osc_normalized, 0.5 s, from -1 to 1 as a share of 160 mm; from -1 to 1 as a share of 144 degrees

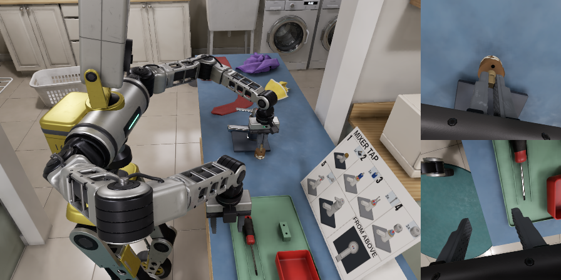R 406 -157 181, 1 0 -100, 97 25 1, 58. L 481 332 91, 1 0 -100, -97 -23 0, 9. Base. Camera 456 -671 882, -14 77 -62, 98 18 0

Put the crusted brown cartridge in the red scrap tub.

[0.000, 0.000, 0.000, 0.000, 0.000, 0.000, -0.06, -0.002, 0.000, 0.288, 0.000, 0.000, 0.000, 0.99, 0.000, 0.000, 0.000]
